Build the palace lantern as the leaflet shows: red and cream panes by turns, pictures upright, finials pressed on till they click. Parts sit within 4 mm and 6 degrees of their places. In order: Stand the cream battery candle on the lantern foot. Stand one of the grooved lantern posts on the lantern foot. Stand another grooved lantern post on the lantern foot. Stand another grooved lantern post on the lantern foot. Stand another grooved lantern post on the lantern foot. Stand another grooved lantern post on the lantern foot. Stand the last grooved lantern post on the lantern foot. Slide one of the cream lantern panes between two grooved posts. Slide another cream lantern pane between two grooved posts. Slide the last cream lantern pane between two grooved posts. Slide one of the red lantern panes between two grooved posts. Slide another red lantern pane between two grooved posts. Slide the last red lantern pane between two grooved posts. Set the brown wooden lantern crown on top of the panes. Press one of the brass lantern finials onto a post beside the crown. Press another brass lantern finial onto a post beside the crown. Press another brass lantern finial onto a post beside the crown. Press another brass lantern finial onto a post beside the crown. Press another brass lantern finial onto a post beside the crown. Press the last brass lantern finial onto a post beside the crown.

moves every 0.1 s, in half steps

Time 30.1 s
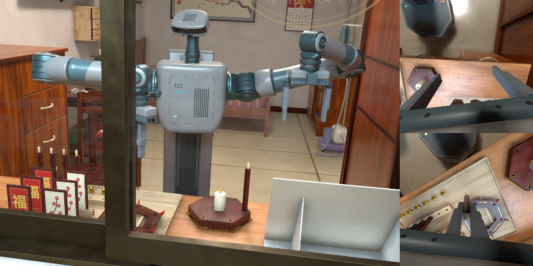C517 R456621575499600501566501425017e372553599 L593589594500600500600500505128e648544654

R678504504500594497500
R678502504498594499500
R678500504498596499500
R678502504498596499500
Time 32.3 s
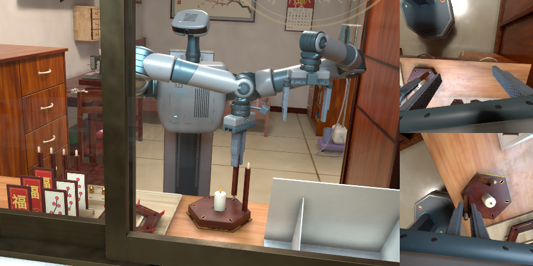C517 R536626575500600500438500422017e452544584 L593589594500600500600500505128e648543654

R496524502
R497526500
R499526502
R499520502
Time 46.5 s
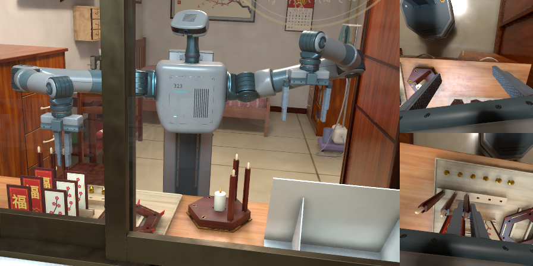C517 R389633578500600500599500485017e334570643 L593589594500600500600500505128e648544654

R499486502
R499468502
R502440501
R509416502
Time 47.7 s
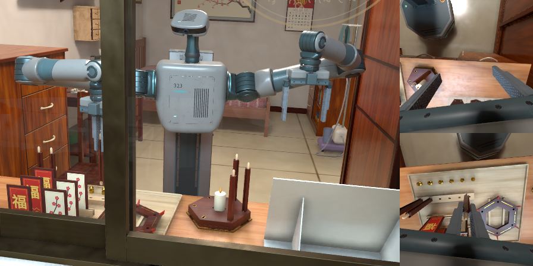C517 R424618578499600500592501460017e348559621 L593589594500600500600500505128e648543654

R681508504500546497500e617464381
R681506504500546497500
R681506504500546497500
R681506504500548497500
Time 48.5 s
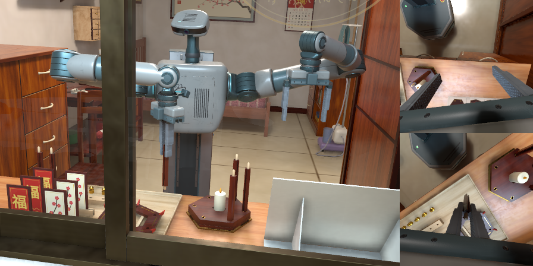C517 R479621578499600500562501421017e392549589 L593589594500600500600500505128e648544654

R678506502500546497500e671484450
R672506502500546497500
R656506502500538497500
R631508502498530499500
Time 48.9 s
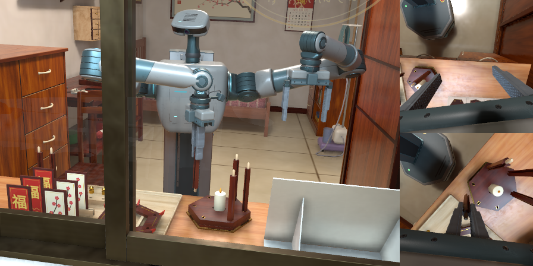C517 R505622578499600501542501409017e418546582 L593589594500600500600500505128e648543654

R591514503
R556518502497510497500
R527516502
hold
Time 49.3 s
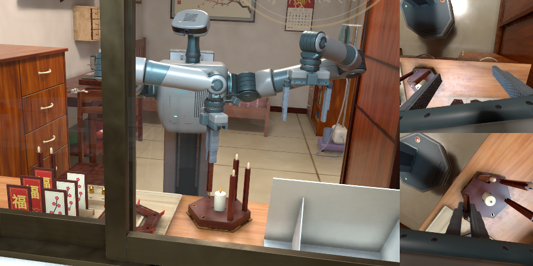C517 R514624579500600500537500407017e429547581 L593589594500600500600500505128e648543654

hold
hold
hold
hold
R496506502
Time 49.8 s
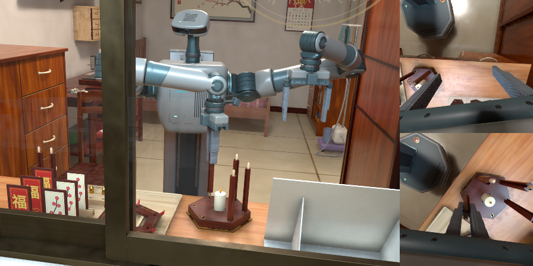C517 R515625579500600500537500407017e430548581 L593589594500600500600500505128e648543654

R496512502
R496522502
R497526503
R497528503
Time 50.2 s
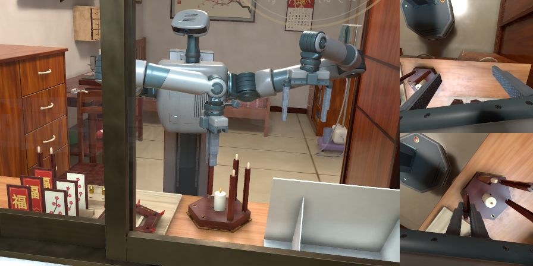C517 R514627579500600500537500407017e430550580 L593589594500600500600500505128e648543654

R499526502500500500500
R499516502
hold
hold
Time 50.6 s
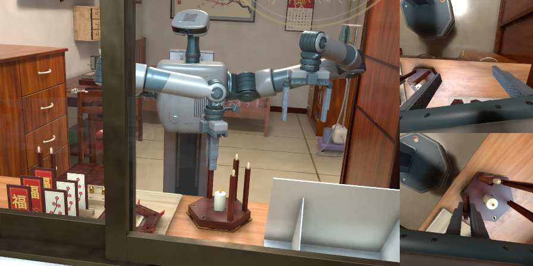C517 R514631579500600500537500407017e430551580 L593589594500600500600500505128e648543654

R497500503500500500515
R499496502
R499486502
R499468502
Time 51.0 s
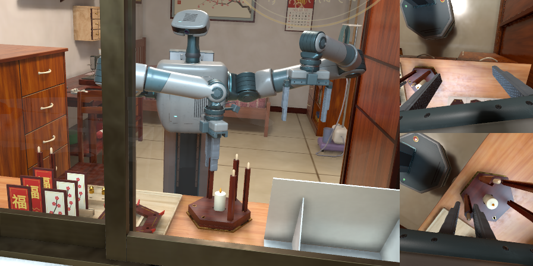C517 R514630579500600500537500407032e430551580 L593589594500600500600500505128e648543654

R497434503
R493404502e494444516
R477394502
R453404503500504500500
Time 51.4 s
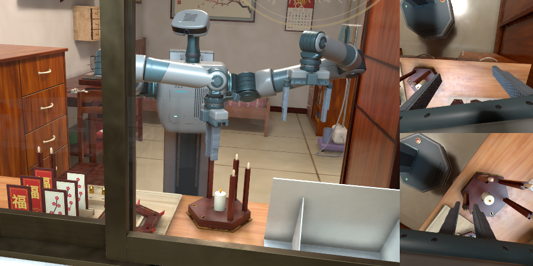C517 R514619579500600500537500407032e429544582 L593589594500600500600500505128e648543654

R412434503500522500500
R371462502500544500500
R340486502500566500500
R320496504500580500500e336488548
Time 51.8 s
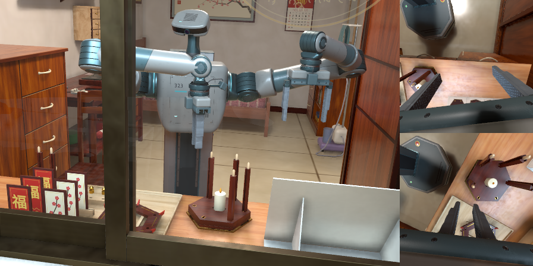C517 R498611578500600500520500402032e413539585 L593589594500600500600500505128e648543654

R314500505502586501500e328492560
R312502505502588501500e329498572
R312502505502590501500e332506581
R309502505502590501500e337514591
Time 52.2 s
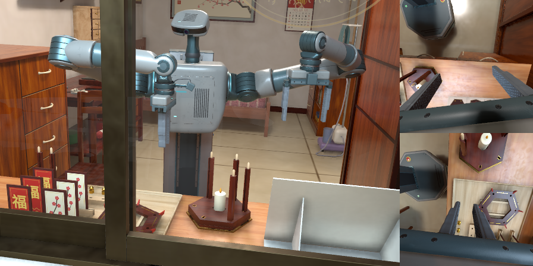C517 R470611579500600500475500403032e386539596 L593589594500600500600500505128e649544654

R309502505502590501500e342520600
R309502505502590501500e351528608
R309502505502590501500e362534614
R309502505500590503500e371540619
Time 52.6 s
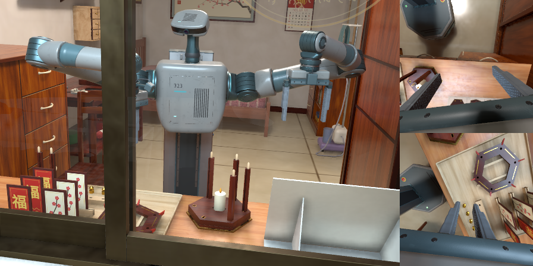C517 R441612579501600500433501426032e362542612 L593589594500600500600500505128e649544654

R310502504500590503500e382546621
R310502504500590503500e393554619
R310502504500590503500e407554618
R310502504500590503500e420558613
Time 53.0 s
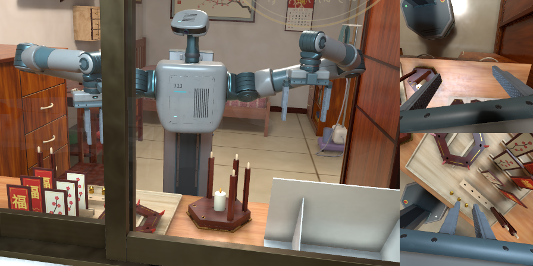C517 R412612579501600500406501465032e344550631 L593589594500600500600500505128e649544654

R316504503500588503500e433554606
R327508505500580503500
R358530505500560503500
R394554503500538503500
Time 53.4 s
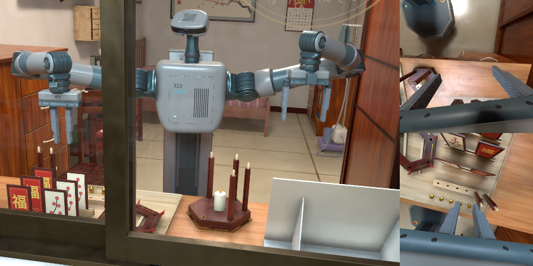C517 R386614579501600500400501507032e335559647 L593589594500600500600500505128e649544654

R436582502
R467598502
R487592500
R496572502
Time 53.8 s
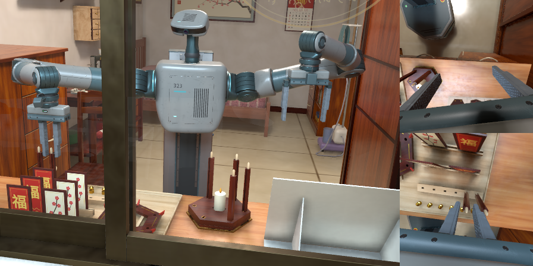C517 R378627579500600501401500515032e332565651 L593589594500600500600500505128e648544654

R500544503
R500522503
hold
hold
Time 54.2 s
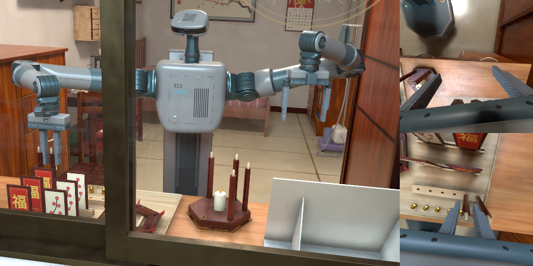C517 R378633580500600501401500515032e332567651 L593589594500600500600500505128e648544654

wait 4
R503498503
hold
hold
hold
R502498501
hold
hold
